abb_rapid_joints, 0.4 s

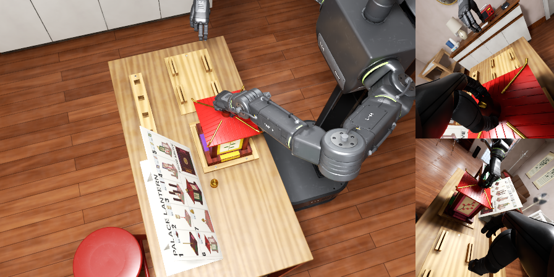R joints 117 74 -119 107 122 -57 -47, 463 -279 281, -1 0 -100, 36 93 0, 51, tips 13 8 105, 20 71 106, 5 71 105, -8 34 56, -18 33 50. L joints 111 34 -121 112 96 -30 6, 474 25 240, 1 0 -100, -39 92 0, 32, tips 13 -16 105, 20 -60 106, 5 -61 106, -9 -35 47, -18 -35 43. Torso joints 785. Base. Camera 718 598 1296, -13 -42 -90, -96 28 1
T_ROB_R: MoveAbsJ [116.6,74.0,-118.7,107.0,122.2,-57.2,-46.6], vmax, fine, tool0;
T_ROB_R: g_MoveTo 50.6;
T_ROB_R: Set_thumb [12.6,7.7,104.9];
T_ROB_R: Set_index [19.6,70.9,105.6];
T_ROB_R: Set_middle [5.3,70.8,105.3];
T_ROB_R: Set_ring [-8.3,34.0,55.5];
T_ROB_R: Set_little [-17.6,33.1,50.1];
T_ROB_L: MoveAbsJ [111.4,34.5,-121.3,111.5,96.0,-29.6,6.1], vmax, fine, tool0;
T_ROB_L: g_MoveTo 32.1;
T_ROB_L: Set_thumb [12.8,-15.8,104.6];
T_ROB_L: Set_index [19.7,-60.4,105.8];
T_ROB_L: Set_middle [4.9,-60.5,105.7];
T_ROB_L: Set_ring [-8.5,-34.9,46.9];
T_ROB_L: Set_little [-18.4,-35.4,43.1];
Set_torso [784.6];
Set_base [0.0,0.0,0.0];

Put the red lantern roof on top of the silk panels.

T_ROB_R: MoveAbsJ [116.6,74.1,-118.7,107.1,122.2,-57.2,-46.6], vmax, fine, tool0;
T_ROB_R: g_MoveTo 50.5;
T_ROB_R: Set_thumb [12.5,7.4,104.8];
T_ROB_R: Set_index [19.6,71.0,105.6];
T_ROB_R: Set_ring [-8.3,34.0,55.4];
T_ROB_R: Set_little [-18.2,33.1,49.5];
T_ROB_L: MoveAbsJ [112.9,35.3,-119.8,111.8,98.6,-31.7,4.9], vmax, fine, tool0;
T_ROB_L: g_MoveTo 45.1;
T_ROB_L: Set_thumb [12.8,-11.0,104.1];
T_ROB_L: Set_index [19.8,-66.1,105.3];
T_ROB_L: Set_middle [5.0,-67.3,105.2];
T_ROB_L: Set_ring [-8.5,-34.3,49.9];
T_ROB_L: Set_little [-18.4,-33.9,45.6];
Set_base [-0.1,-0.1,0.0];
